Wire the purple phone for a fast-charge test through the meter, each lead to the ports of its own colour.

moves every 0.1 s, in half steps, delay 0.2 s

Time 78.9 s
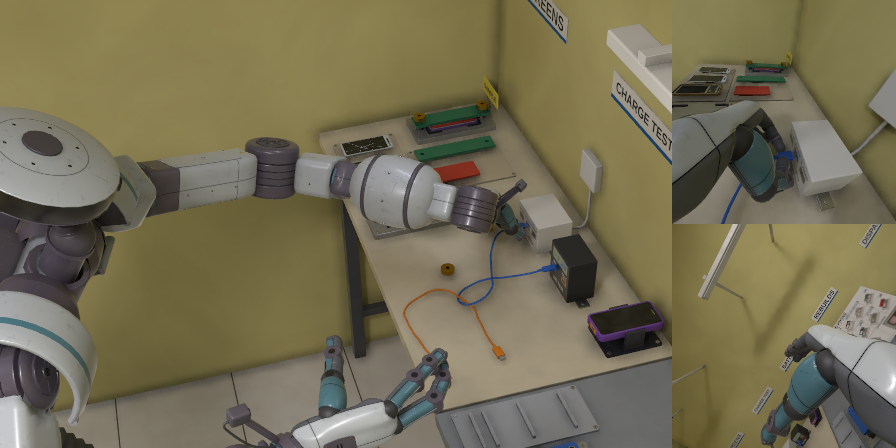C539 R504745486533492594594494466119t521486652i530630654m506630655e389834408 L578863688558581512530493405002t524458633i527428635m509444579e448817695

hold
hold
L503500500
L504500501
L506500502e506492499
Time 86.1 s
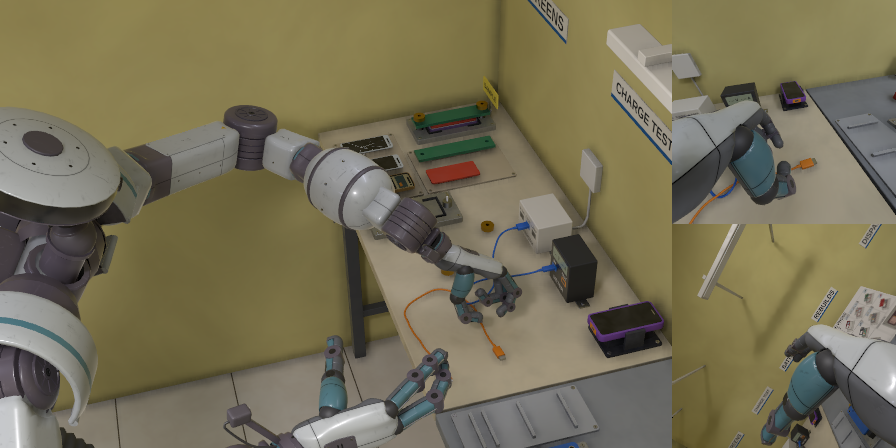C539 R504745486533492594594494466119t521486652i530630654m506630655e389834408 L555860615514590459405501468014t524466633i526418635m509445592e436806709

L504516485492500501500t500499500i500501500
L508530471485500503500i500502499
L511544460480500502500i500501500
L514544460480500502500
L508542471486500502500t500500501
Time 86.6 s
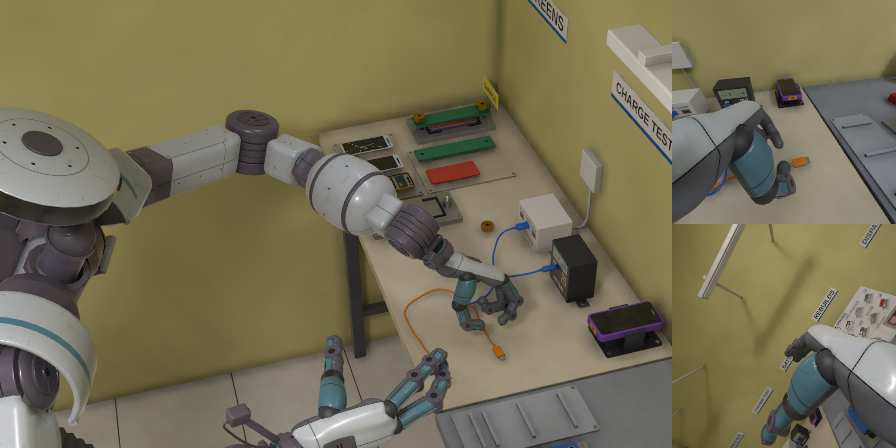C539 R504745486533492594594494466119t521486652i530630654m506630655e389834408 L556864610513586451405496469013t524465633i526419635m509445592e438810707

L505530484492498501500
L501526493e502510494
L501524496498500499500e501506496
L501516498
Li500499501
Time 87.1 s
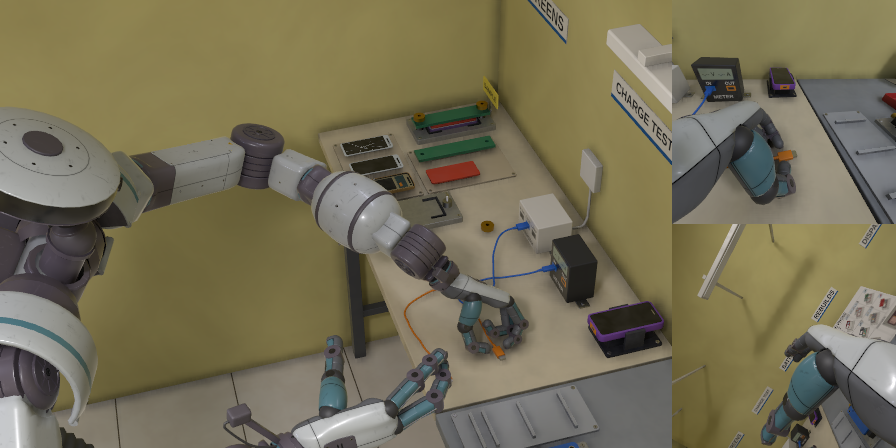C539 R504745486533492594594494466119t521486652i530630654m506630655e389834408 L557872605512583445405493468013t524466634i526419634m509445592e439815704

hold
Li499498502
hold
Lt500500499i499497502
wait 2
L498508499i499496502
L498506499t500499501i500499502
Lt500496500i500503501
Li501504501
Lt500496500i501505500
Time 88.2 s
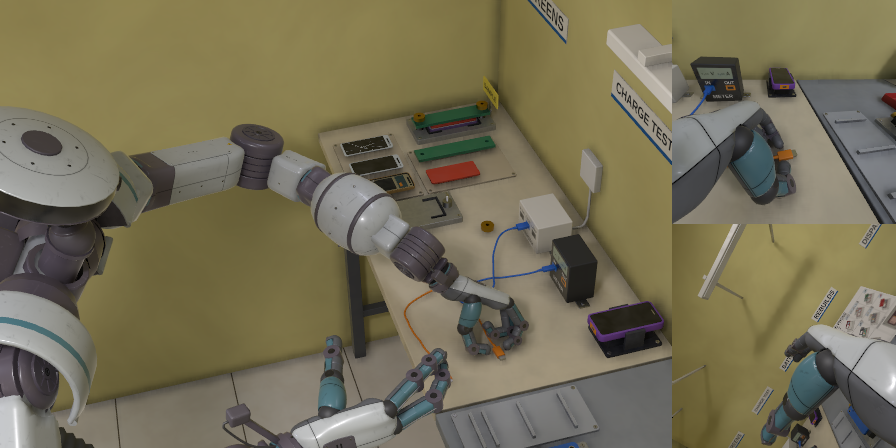C539 R504745486533491594594494466119t521486652i530630654m506630655e389834408 L557872605513583445405494468012t524465633i526419635m509445592e438815704

Li501505500
Lt500498500i500504500
Lt500498500i500504501
Lt500497500i500504501
Lt500496500i500504501
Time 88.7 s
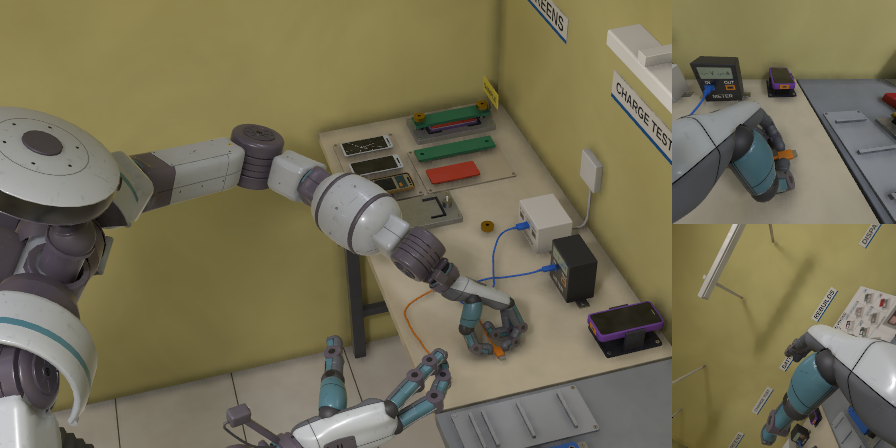C539 R504745486533492594594494466119t521486652i530630654m506630655e389834408 L557873605513583445405494469004t525460633i527426635m509445592e439815704

Lt500499499i500501499
Lt501495497i501505497m500500497
Lt501491495i502509494m500501496
L498504499t501490495i502510495
L498496499t501489496i502511495m500500496
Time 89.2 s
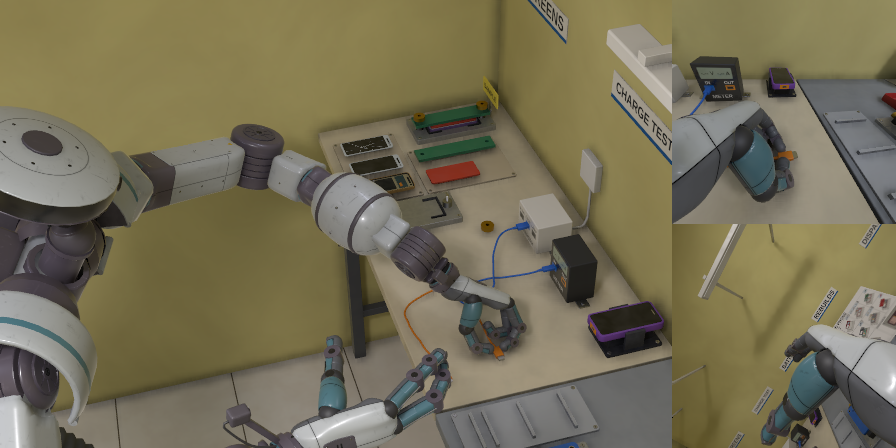C539 R504745486533492594594494466119t521486652i530630654m506630655e389834408 L557873605513583445405493469002t525459633i527428635m509445591e439815704

L498486499i501511495m500500496
L498468499t501491496i501509495m500500496
L499456502500498500500t500495498i500506497m500500496
L505452509500488500500t500496498i501505497m500500496
L509460517500476500500m500500496
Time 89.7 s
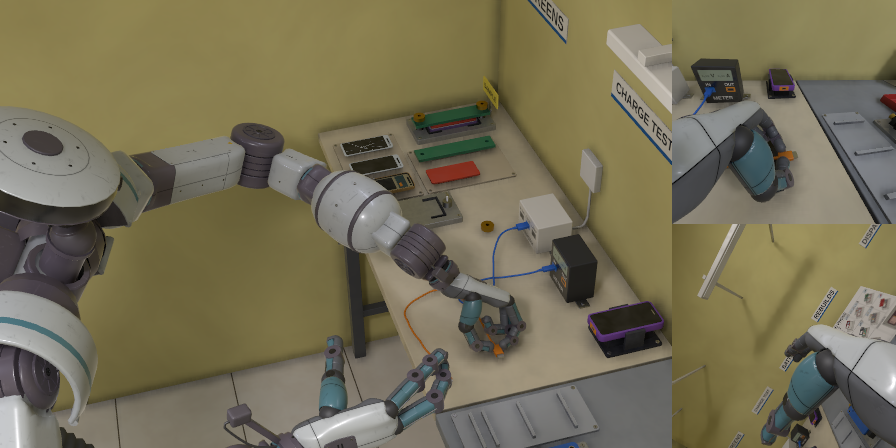C539 R504745486533492594594494466119t521486652i530630654m506630655e389834408 L557867605513583445405493468001t524458633i527428636m509446584e439813704

L511472521500468500500t500495498i501506497m500500497e505498496
L512482524502462501500t501494497m500499498e508502493
L513486525502460501500t501493497i501508496m500498498e511506489
L513490525500460500500t501491496i502509495e514510485
L513492525500460500500t501490496i502510495
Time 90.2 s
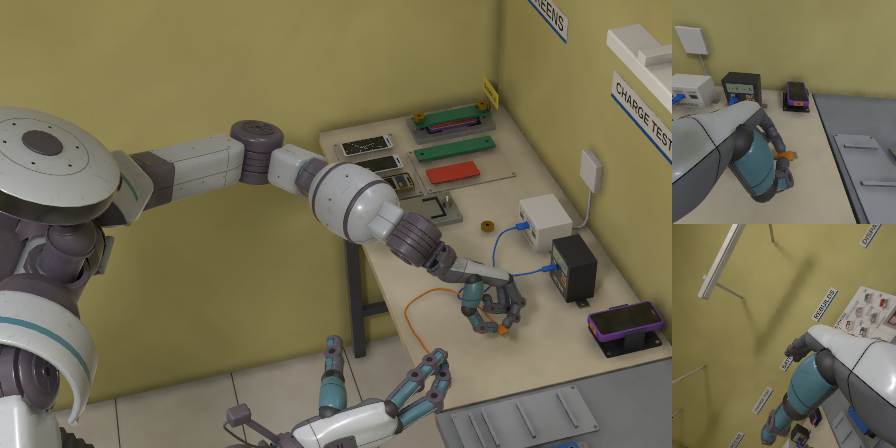C539 R504745486533492594594494466119t521486652i530630654m506630655e389834408 L560860611527583451418493443002t524459633i527428636m509445579e440813703

L513492525502460501500t501489495i502511494
L514494524502460501500
L514494524502460501500
L514498524502460501500
L514498524503460500500e529508467
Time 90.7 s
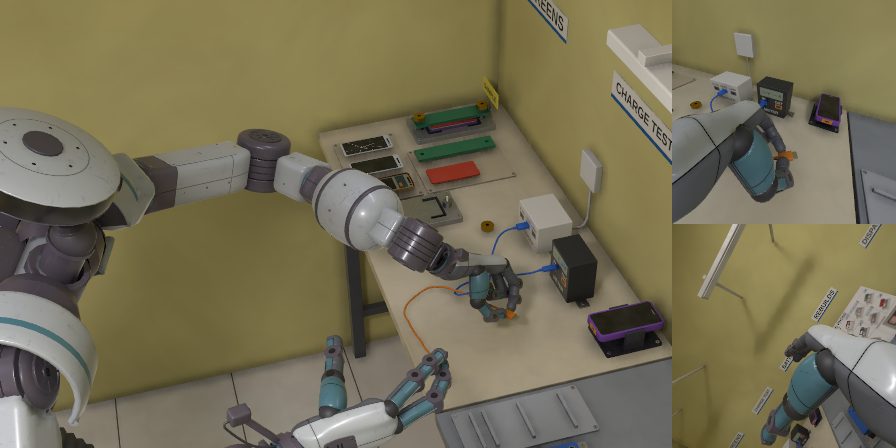C539 R504745486533492594594494466119t521486652i530630654m506630655e389834408 L564858617541583461440492420002t524458633i527428636m509444579e445817698

L514500524503460500500e530506465
L517500524500460500500e531508463
L514504524502460501500e532512459
L516506522502460501500e532512456
L517506524502458501500e533510455
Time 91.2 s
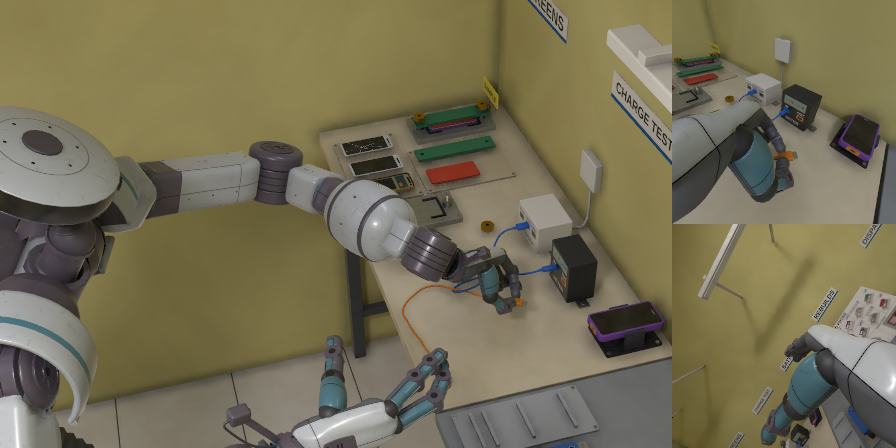C539 R504745486533492594594494466119t521486652i530630654m506630655e389835408 L569857625552583478472492404002t524458633i527428636m509444579e452819689

L517508524502458501500e532512452
L517508524502460501500e532508452
L517506524500460500500e532504452
L522508524500460500500t501491497i502510495
L526510522502464501500t501490496i502511494
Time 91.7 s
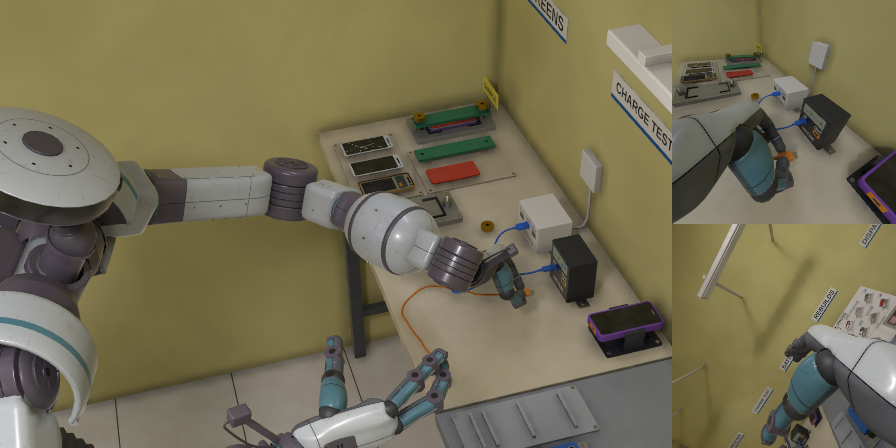C539 R504745486533492594594494466119t521486652i530630654m506630655e389834408 L573859632556583498508493401002t524458633i527428636m509444579e459821678

L532512520502472501500
L536514518502480501500t501491496i502509494
L539514515t501490496i502510494
L534512511500496500500i502511493
L521508506i502511494
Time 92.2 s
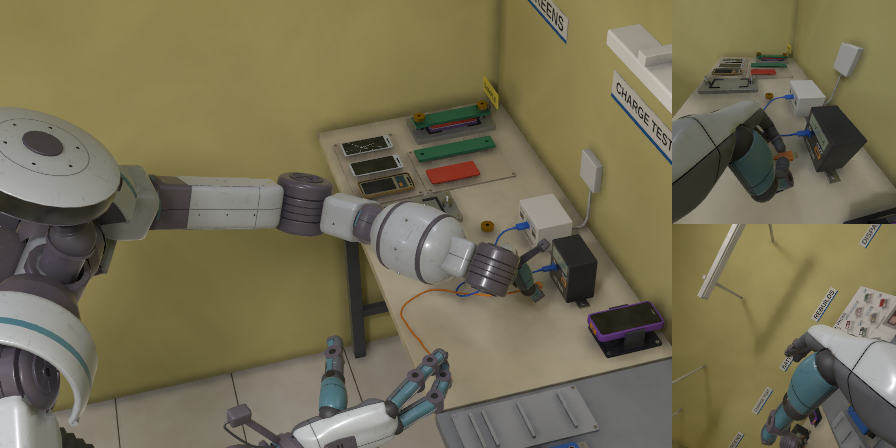C539 R504745486533492594594494466119t521486652i530630654m506630655e389834408 L582862638553584513533493406002t524459633i527428636m509444579e467822666

hold
Lt501493497i501508496
Lt501496498i501505497
L500500500501500498500
hold
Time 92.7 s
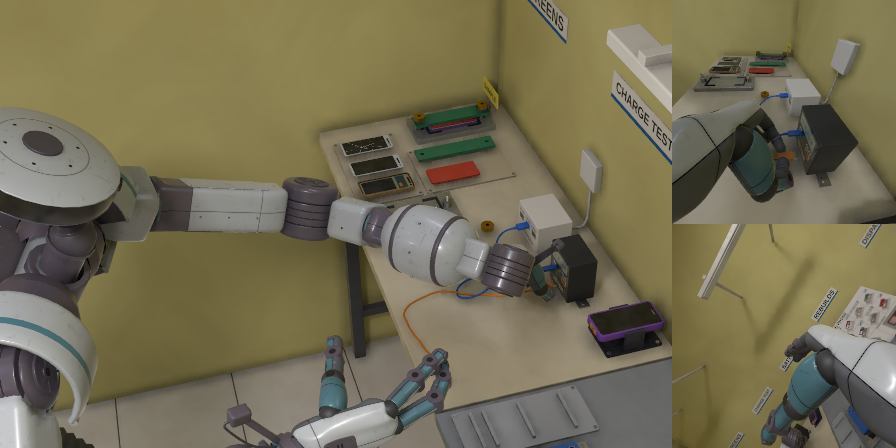C539 R504745486533492594594494466119t521486652i530630654m506630655e389834408 L585863639553584513534493406002t524459633i527428636m509444579e468821664

hold
L509500502502504501500
L516500505503506502500
L519498505503506502500e508486496
L516498502e508488496
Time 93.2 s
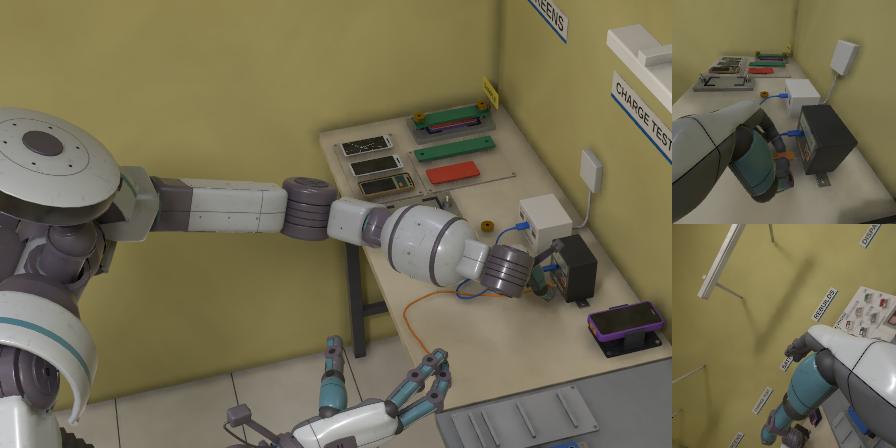C539 R504745486533492594594494466119t521486652i530630654m506630655e389834408 L586863640554583513532494405002t524459633i527428636m509444579e468821664

L509498502
hold
hold
hold
hold
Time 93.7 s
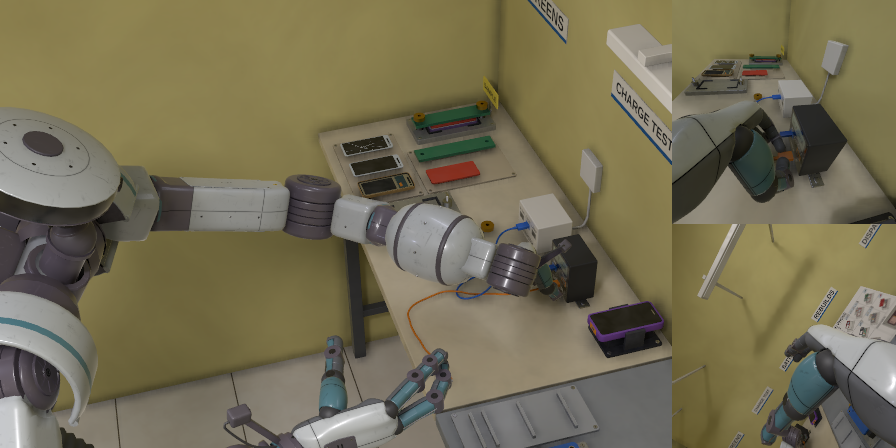C539 R504745486533492594594494466119t521486652i530630654m506630655e389835408 L588863640553584513530495405002t524459633i527428636m509444579e469819663

L503500500
L504500501
L504500501
L504500501
L504500501
hold
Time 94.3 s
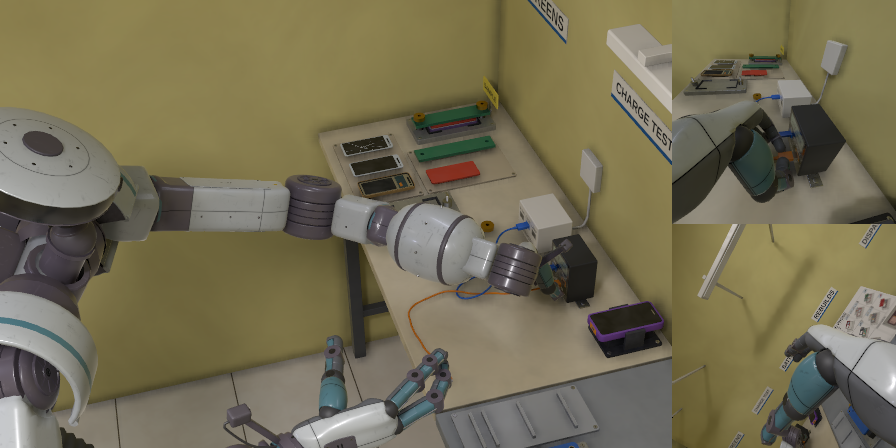C539 R504745486533492594594494466119t521486652i530630654m506630655e389834408 L589863640553584513530495405002t524459633i527428636m509444579e470819663

L503500502t501495498i501506496
Lt501494498i502508496
Lt501492497i502509495
Lt501491497i502510495
Lt502490496i502511494
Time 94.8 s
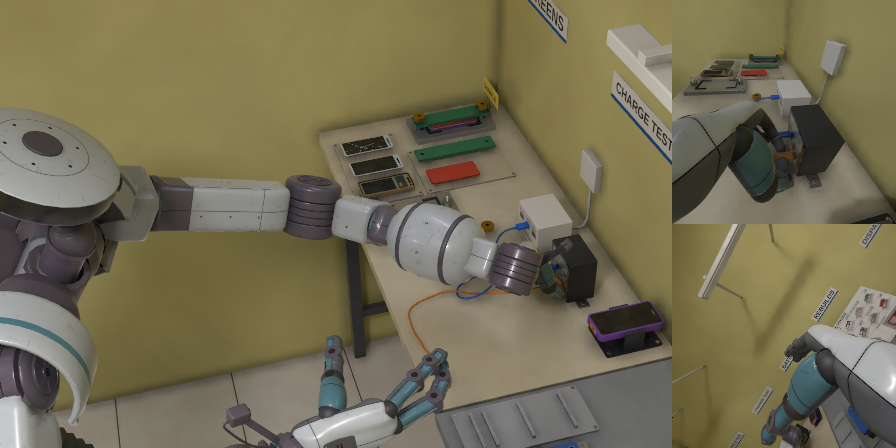C539 R504745486533492594594494466119t521486652i530630654m506630655e389834408 L589863640553584513530495405002t524459633i527428635m509444579e470819662

hold
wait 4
L503500502
L506500502
hold
hold
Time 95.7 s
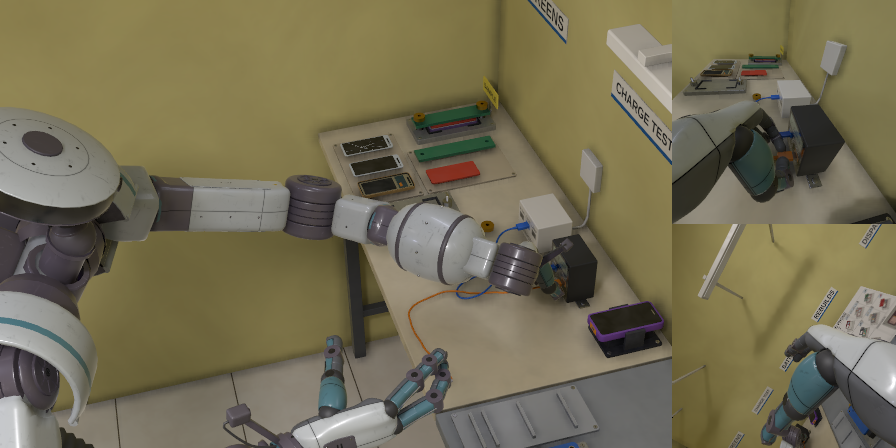C539 R504745486533492594594494466119t521486652i530630654m506630655e389834408 L589863641553584513530495405002t524458633i528428636m509444579e470819662

hold
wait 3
L506502502t502487495i502514492
L508502503t502486494i502515491
L509502502i503516491
L510502503t503486494
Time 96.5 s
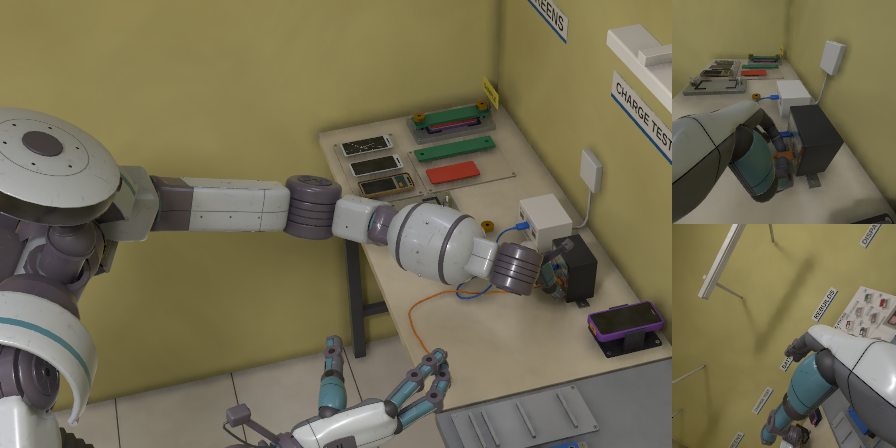C539 R504745486533491594594494466119t521486652i530630654m506630655e389834408 L590863641553584513530495405002t523458633i527428636m509444579e470819662

hold
hold
hold
hold
Lt505485493i500515490
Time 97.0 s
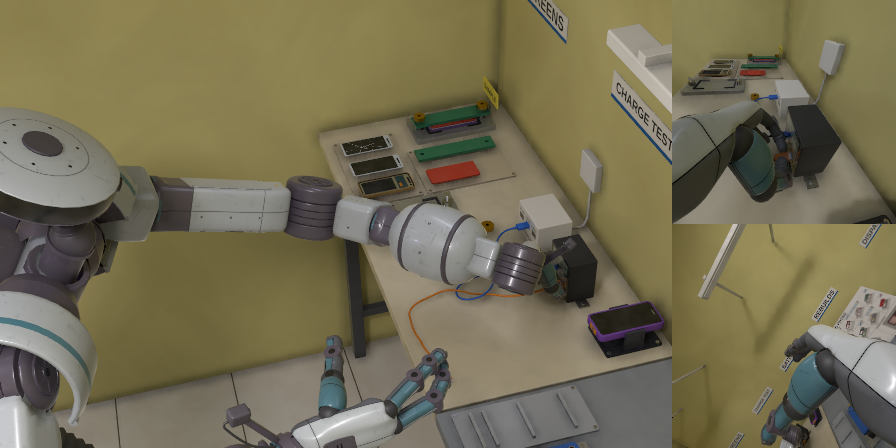C539 R504745487533492594594494466119t521486652i530630654m506630655e389834408 L591863641553584513530495405001t523458634i531429636m509444579e470819661

hold
hold
Lt501489495i495506498
hold
L497500500502502501500t501491496i497505499
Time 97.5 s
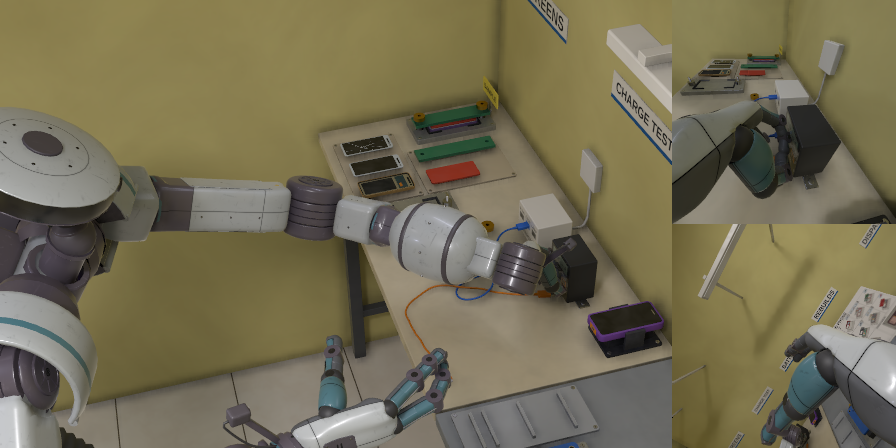C539 R504745486533492594594494466119t521486652i530630654m506630655e389834408 L591863641553584513530495405000t525451630i534438630m509444579e470819661

L486498505502510504500t502499498i500499500m500500502
L475498509502520507500t501509502i498488502m500502509
L465498516501530508500t501515502i497482503m500500510
L458498515501534511500t500514502i497484502m500502510e457494578
L458494515501536511500m500500507e457488578
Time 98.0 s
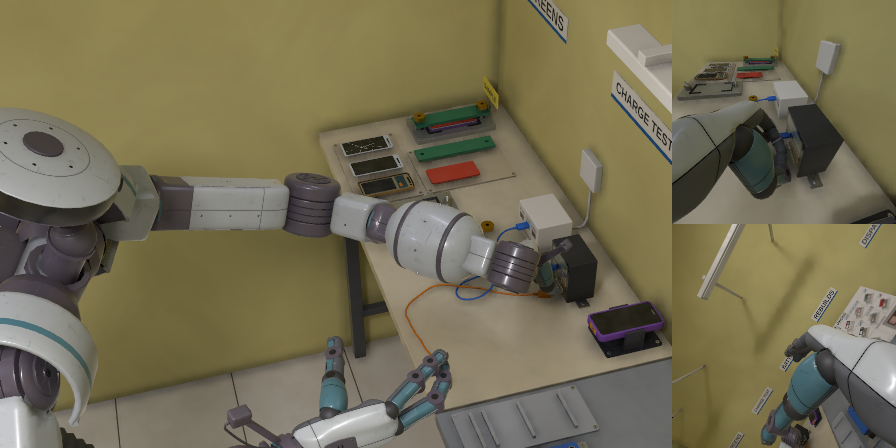C539 R504745486533491594594494466119t521486652i530630654m506630655e389835408 L588863642552585509521498402000t524454632i527430634m509445584e466819669

L460494512501534511500e460486568
L467498510501526508500i500499500
L477498507501518506500
L489500504499510504500
hold
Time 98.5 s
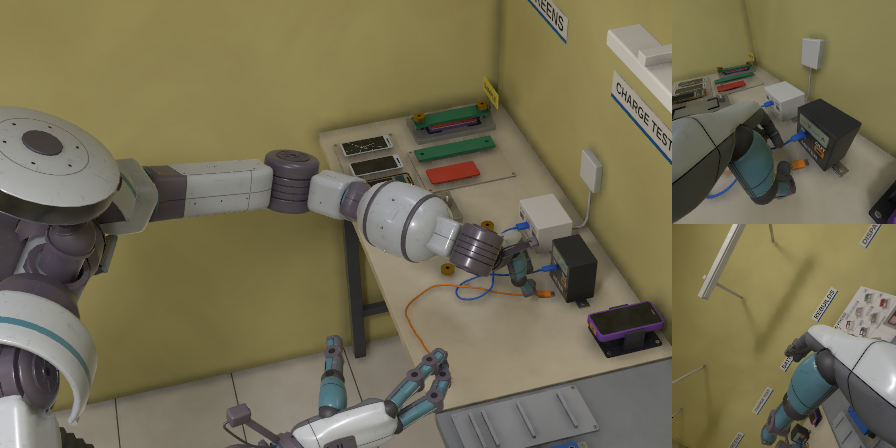C539 R504745486533491594594494466119t521486652i530630654m506630655e389834409 L577862645545589497494500400014t524466633i526417635m509445593e457817685

hold
L500500500500500500500
hold
L500500500
hold
hold
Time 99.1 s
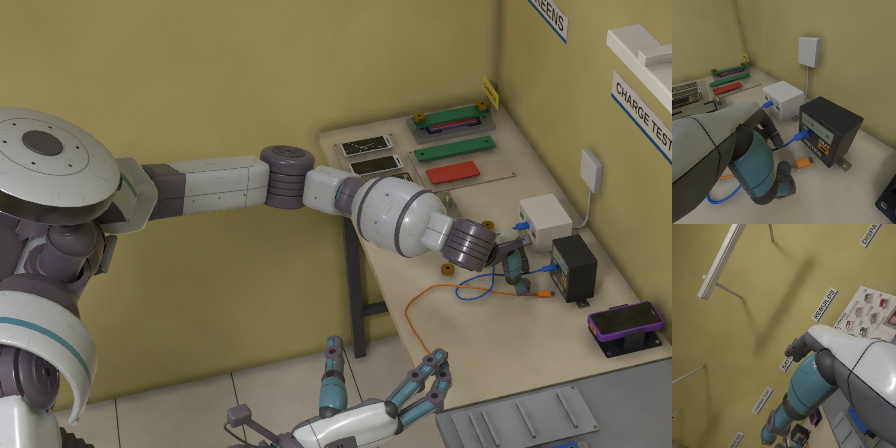C539 R504745486533492594594494466119t521486652i530630654m506630655e389834409 L577862645544590496491500400014t524466633i526417635m509445593e456817686

L505504494500494500500t500498500i500502500
L509508485500486500500t500495500i500505500
L514514478500482500500
L516518479500480500500t501495498i501505498m500500499
L513524490502484501500t500503500i500501500m499500500
L510528500t500500501
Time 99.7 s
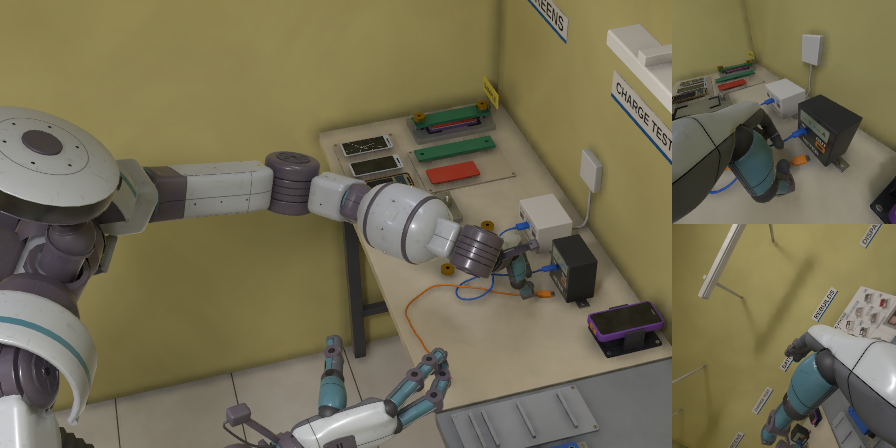C539 R504745486533492594594494466119t521486652i530630654m506630655e389834408 L579864642544590500500499400008t524462633i526421635m509445593e461819678

L505532506500496500500t500498499i501505498m500500499
L501532511t500501500i500500501m501500500e497506500
L500528510t500499500i500501500
L499522507t500501501i499497502m500500501
L499514504
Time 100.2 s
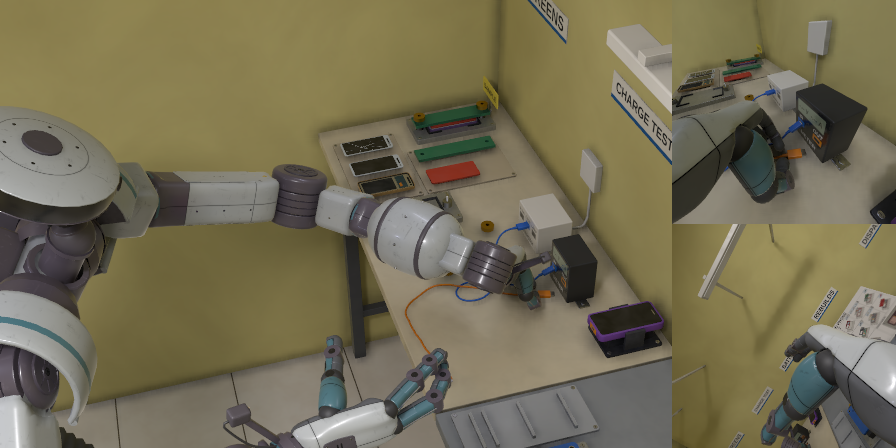C539 R504745486533492594594494466119t521486652i530630654m506630655e389834408 L580871643544590503507500400006t524461632i527424634m509445592e462821675

Li500497501
Li499498501
Lt499500501i499498501
hold
hold
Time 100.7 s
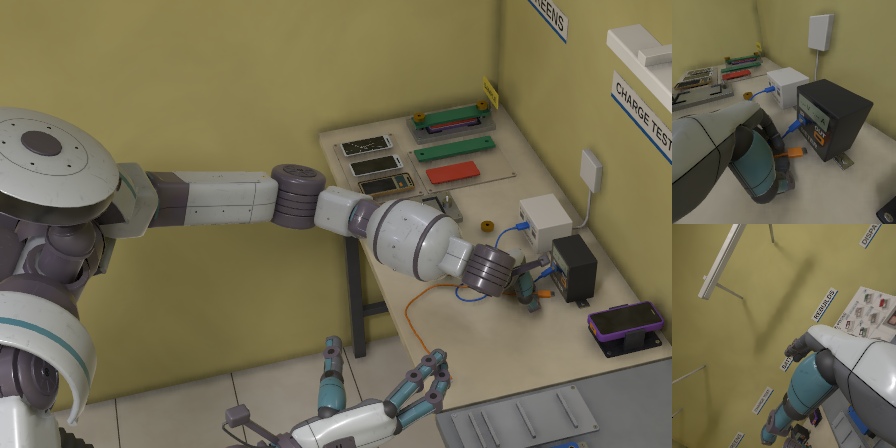C539 R504745486533491594594494466119t521486652i530630654m506630655e389834408 L580873643544590503507500400007t525461632i526423635m509445593e461821675

Lt499500502
L502508504t499499501i500501500
Lt500496500i501505500
Lt500496500
Li501505500
Lt499497501i500505500
Li500505500
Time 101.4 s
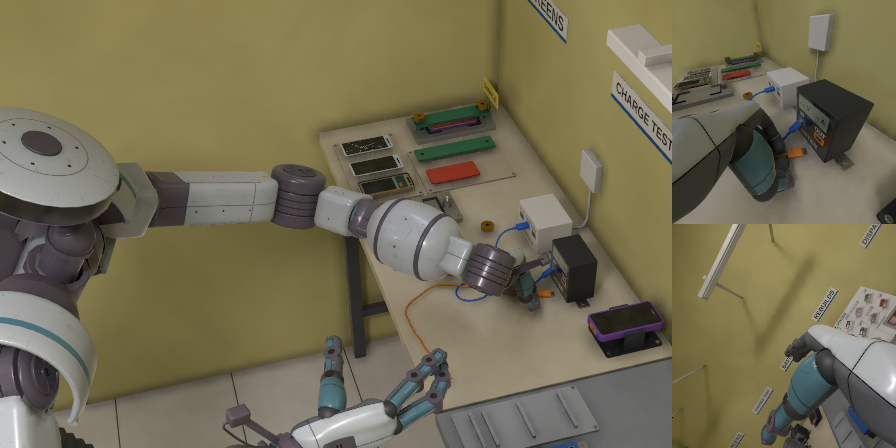C539 R504745486533491594594494466119t521486652i530630654m506630655e389834409 L581873643544590503507499400002t525458633i527427635m509445593e461821675

Lt499497500i500505500
Lt499497500i500505500
Lt499496500i501505499
Lt499501500i501505499
L500508500i501505499
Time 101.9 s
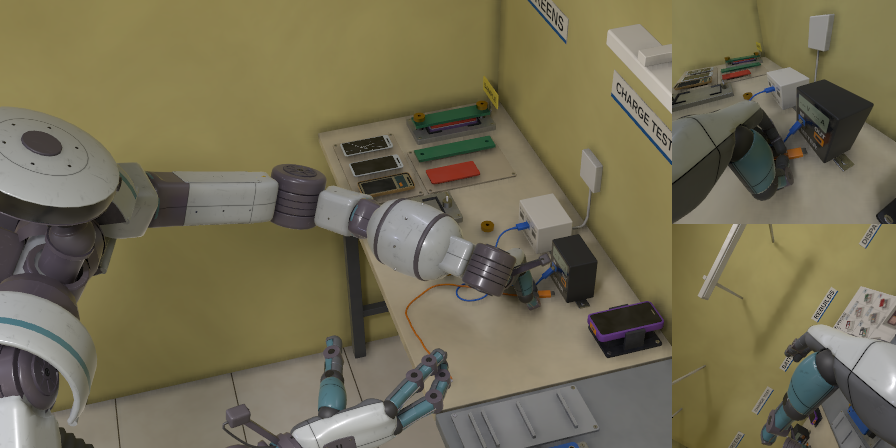C539 R504745486533491594594494466119t521486652i530630654m506630655e389834408 L581873644544590503507500400000t525455633i528434636m509445593e461821675

Lt500497499i501503498m500500499
Lt501489496i502509494m500500496
Lt502481491i503515489
Lt502480490i503518488m500500496
L503500502m500500496
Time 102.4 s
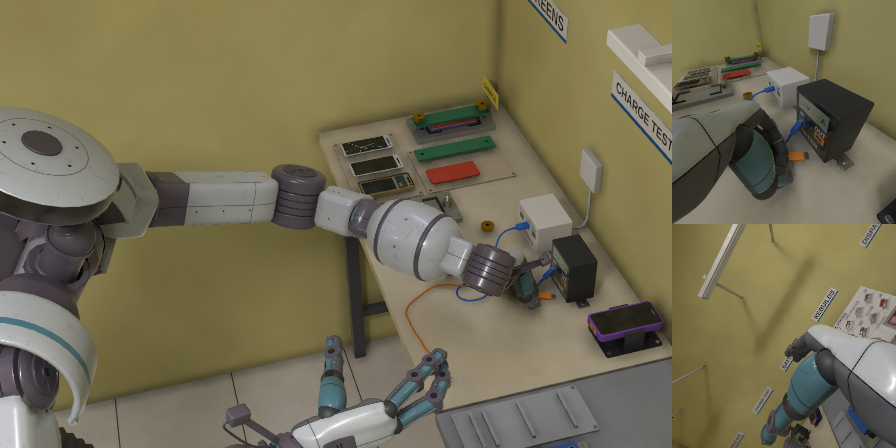C539 R504745486533491594594494466119t521486652i530630654m506630655e389834408 L581873643544590503507500400000t526452632i530436635m509445590e461822675

L502492501i503518487m500500496
L502484497t502481490i504519487m500500496
L502476494t502482490i504518487m500500496
L501474488t501486493i503514490m500500496
L501476483500502500500t501490495i502511493m500500496
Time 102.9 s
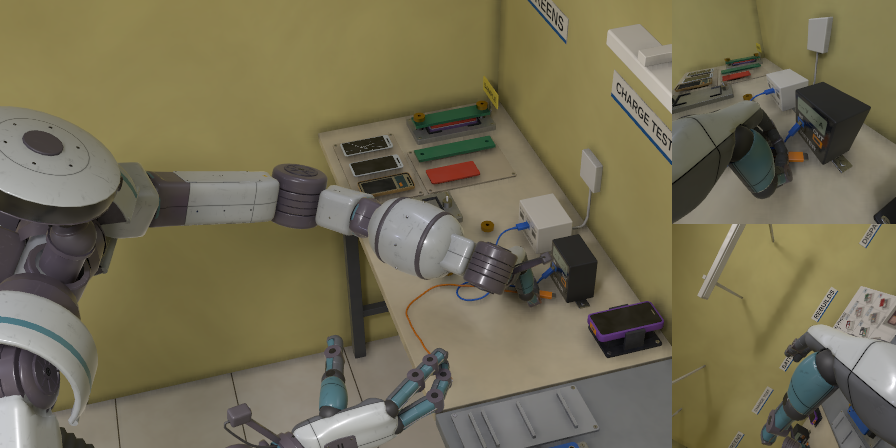C539 R504745487533492594594494466119t521486652i530630654m506630655e389834408 L581870643544590503507500400000t525452633i528436636m509445584e462821675

L499484472500504500500t501491496i502510494m500500496
L496492459500506500500m500499497e507496491
L495500445500508500500e509500485
L494502439500510500500e510504480
L497512449500508500500e508508481
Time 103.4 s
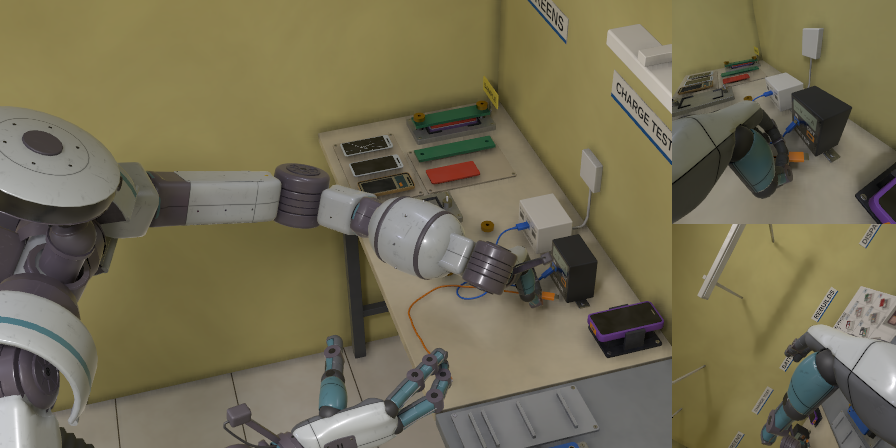C539 R504745487533492594594494466119t521486652i530630654m506630655e389834408 L580867633544590500502500400000t525452633i529436636m509444578e464820672

L497520465500506500500i501510493
L498528483
L499526494
L500516500t500495497i501504496m500501503
Lt499504499i499494498m500502509
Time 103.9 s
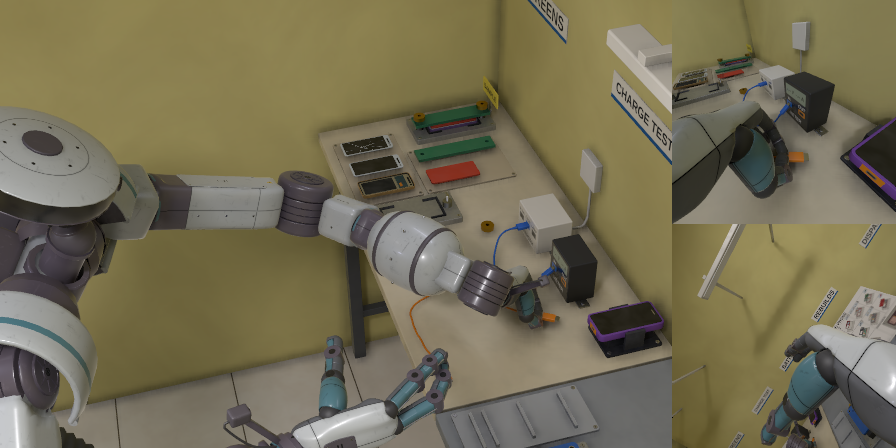C539 R504745486533492594594494466119t521486652i530630654m506630655e389834409 L580872626544590499498500400000t525452633i528436636m509444578e465822669

Lt499509501i498487499m500500510
Lt499510501i497487500m500499509
Li498491501m500500507
hold
Lt500501500m500500502
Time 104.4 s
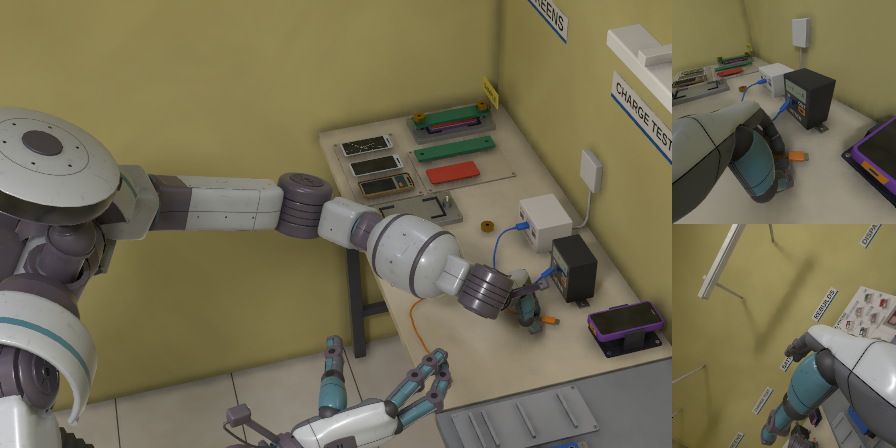C539 R504745486533492594594494466119t521486652i530630654m506630655e389834408 L580872626544590499498500400007t524461633i526422635m509445591e464823669

L500498500
L500482500t500502500i500498500
L500464503
L499450507500498500500
L496448515500494500500e506476512
L493460535500486500500e503476515
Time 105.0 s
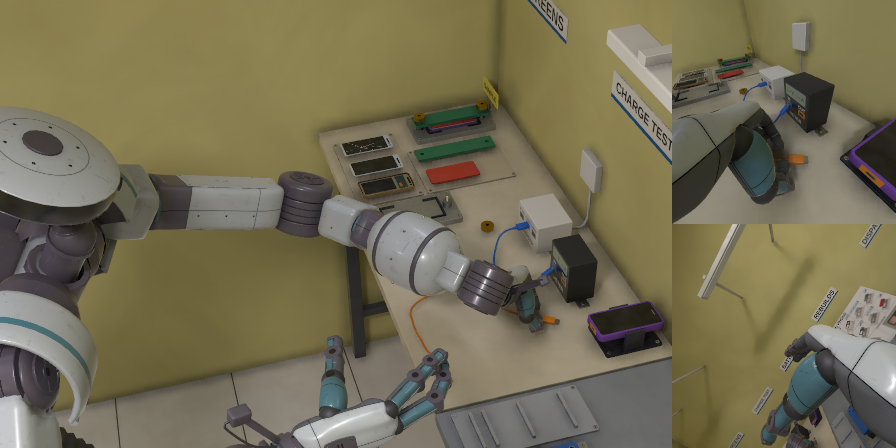C539 R504745486533492594594494466119t521486652i530630654m506630655e389834409 L580866627544590499499500400011t524464633i526420635m509445593e465821670

L489474560500480500500
L488484574500476500500
L487490576500474500500
L488494561500478500500
L493496545502484501500
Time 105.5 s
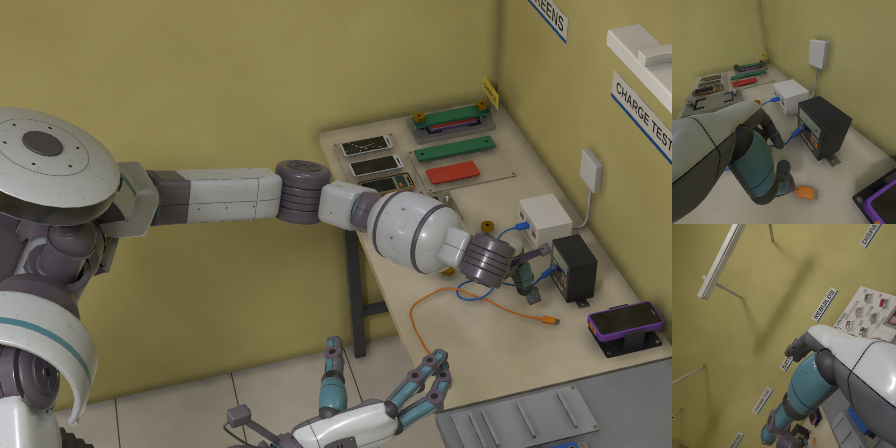C539 R504745486533492594594494466119t521486652i530630654m506630655e389834408 L577859640544590506514500401011t524464633i526420635m509445593e464818675

L497498523
hold
hold
hold
hold
L503502502502500491500e497498508
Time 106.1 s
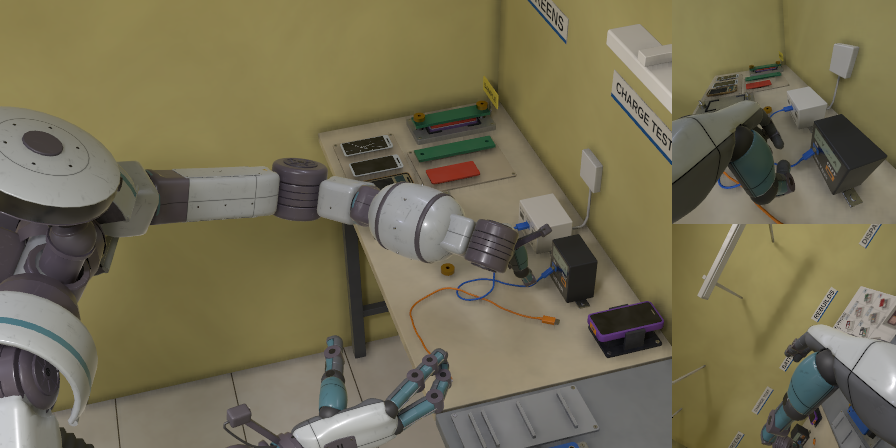C539 R504745486533492594594494466119t521486652i530630654m506630655e389834408 L576858648543590510523500403011t524464633i526419635m509445593e463817676

L508506503504500482500
L511510506505500474500
L512514504506500469500
L514516508509500466500
L515514509510500465500
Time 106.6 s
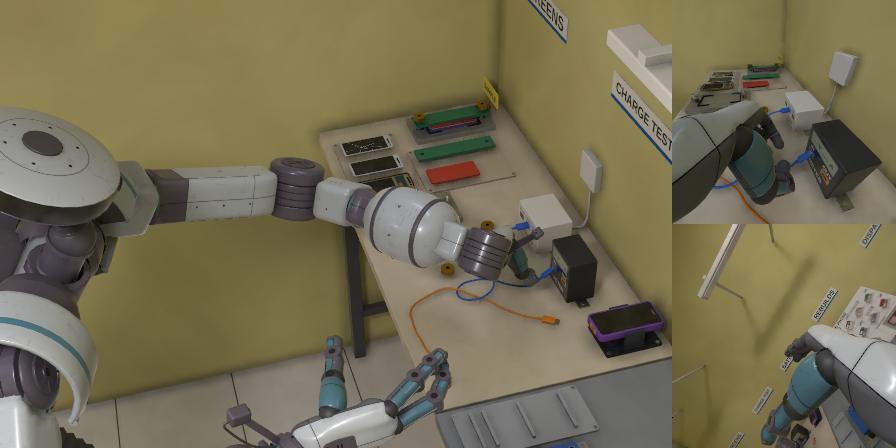C539 R504745486533492594594494466119t521486652i530630654m506630655e389834408 L579860649557581513523500403011t524464633i526419635m509445593e460820678

L515516509508500463500
L517516508507500465500
L516520505508500471500e483540489
L518520504506500476500e485546481
L515522504505500484500e489542479
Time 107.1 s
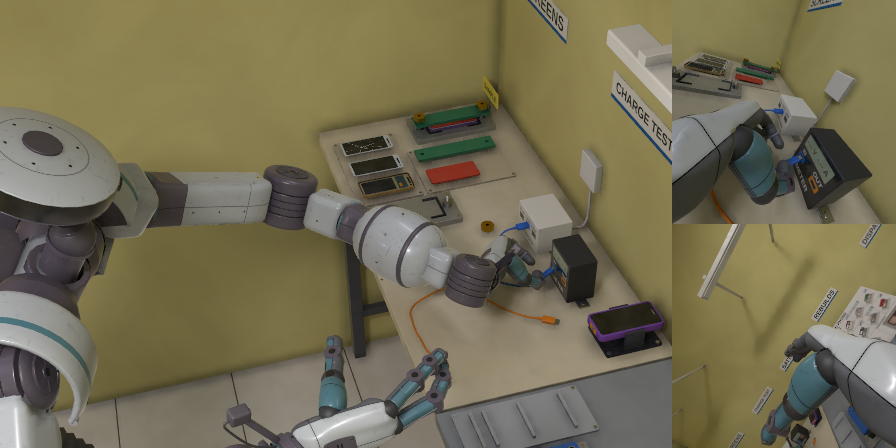C539 R504745487533492594594494466119t521486652i530630654m506630655e389834408 L584863651578560518523500403011t524464633i526419635m509445593e456827679

L515520504503500490500e495530481
L514520501e499524479
L513520503e500520480
L509512502e500512487
hold
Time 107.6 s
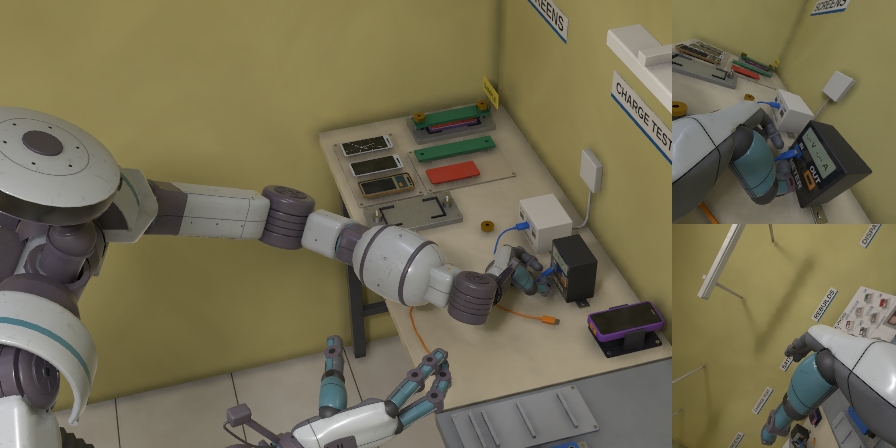C539 R504745486533492594594494466119t521486652i530630654m506630655e389834408 L588868652582553520523500403011t524464633i526419635m509445593e454835674

hold
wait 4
Lt500495500i500504500
Lt500494500i500505500
Li500505500
Li501505500
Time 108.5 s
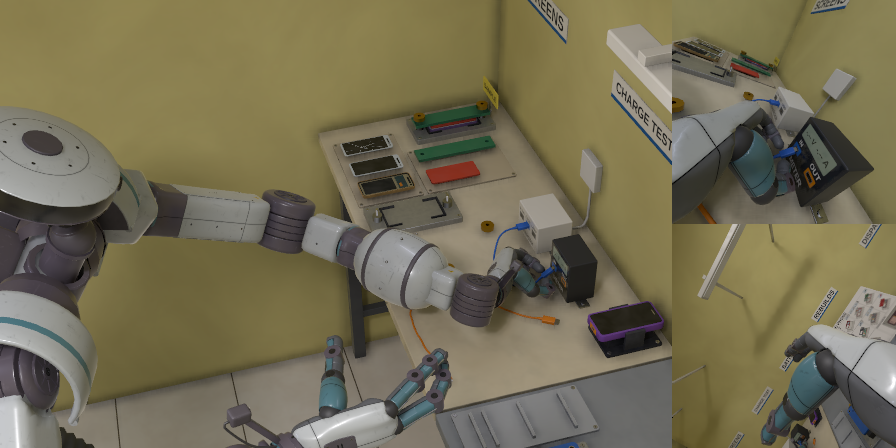C539 R504745486533492594594494466119t521486652i530630654m506630655e389834408 L588868652583553520523500403008t524462633i526421636m509445593e454836673

Lt500498500i501505500
Li501505500
Lt500502500i500501500
Lt500499498i500503498m500500499
Lt501495497i501505497m500501496
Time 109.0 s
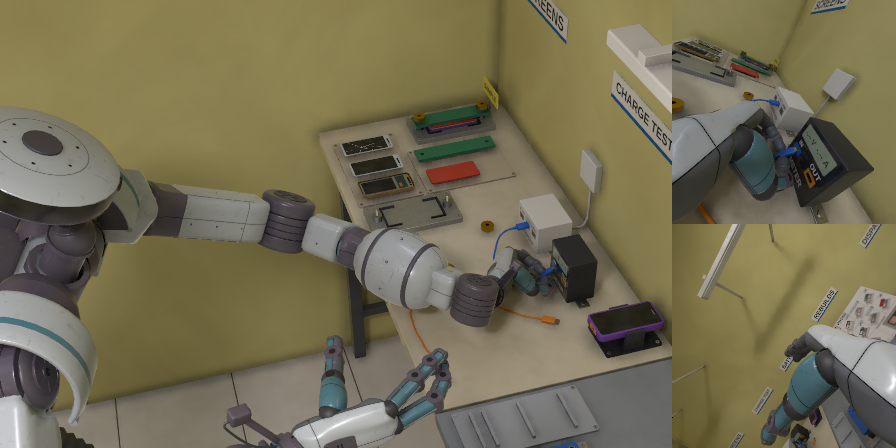C539 R504745486533492594594494466119t521486652i530630654m506630655e389834408 L588868652583553520523500403001t524458634i527428636m509445593e454836673

Lt501492496i501507496
L500498500499500504500m500500496e501504496
L498496499497500510500t501492497i501507497m500500496e500512487
L498494499494500521500t501493498m500500496
L498492499492500529500m500500496
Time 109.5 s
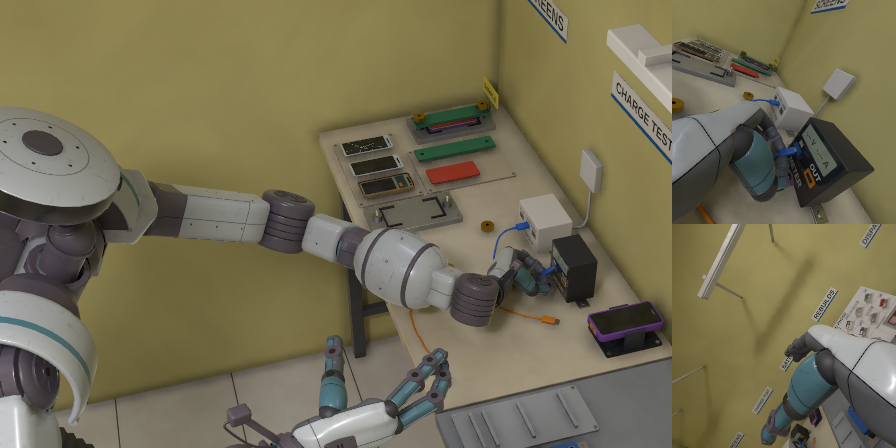C539 R504745487533492594594494466119t521486652i530630654m506630655e389834408 L588868652581555519523500403000t524457632i527429635m509446588e454837672

L498488499493500535500m500500496
L498488496492500539500
L500488497489500540500m500500496
L500488500491500538500
L501490498492500537500e534464479
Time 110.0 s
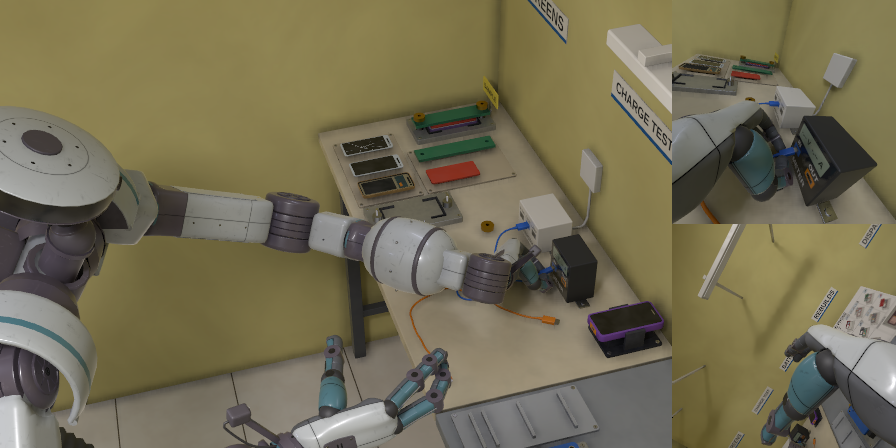C539 R504745486533492594594494466119t521486652i530630654m506630655e389834409 L587867652560579514523500403000t524456632i527429635m509446581e459832668

L501490498493500532500m500499498e534460483
L500492500496500522500
L500496500497500510500
hold
L501500498
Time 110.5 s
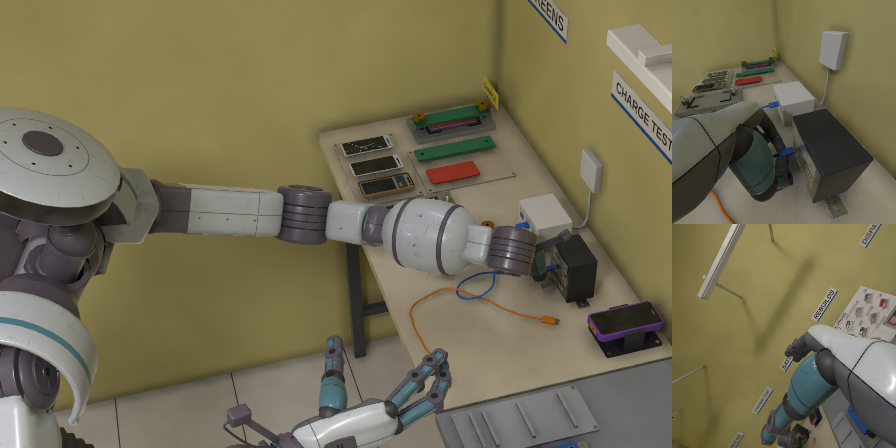C539 R504745486533492594594494466119t521486652i530630654m506630655e389834408 L586865652541591510523500403000t524456633i527429635m509445578e466825665

hold
hold
hold
hold
L502500501t501489495i502512494m500500501
